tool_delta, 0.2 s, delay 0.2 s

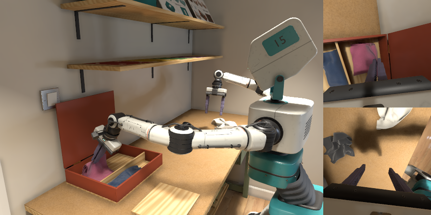R 350 425 1519, -12 97 -21, 87 0 -50, 89. L -309 496 981, -49 82 29, -71 -57 41, 5. Base. Camera 596, 0 25 97, 100 1 0

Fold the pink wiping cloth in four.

R500500500 L501499534500500500501 B500500500
